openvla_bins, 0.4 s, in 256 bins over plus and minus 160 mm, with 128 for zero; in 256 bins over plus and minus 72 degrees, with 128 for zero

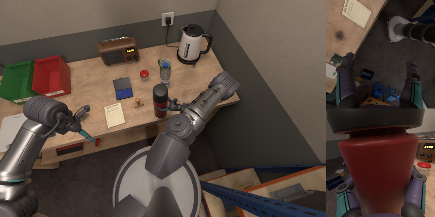R -20 -34 722, -95 -27 13, 30 -87 39, 63, tips 0 -36 96, 8 38 97, -8 38 97. L -270 77 479, 0 41 91, 73 62 -28, 83, tips 0 50 96, 8 -49 97, -8 -49 97. Camera 1643, 0 -41 -91

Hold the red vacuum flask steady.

77 157 111 128 120 110 148 128 128 128 128 128 128 128 128 128 129 121 133 128 139 153 255 128 128 128 128 128 128 128 128 128
